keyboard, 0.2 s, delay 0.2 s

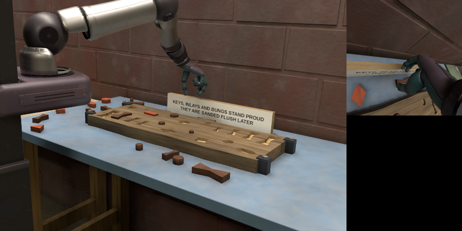R 92 320 1548, 0 100 0, 93 0 37, 44, tips 15 18 124, 24 76 125, 6 77 126, -10 40 66, -22 39 60. Base. Camera 444, 1 27 96, 100 -3 0

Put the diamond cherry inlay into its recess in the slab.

> a34 f13 w14 e5
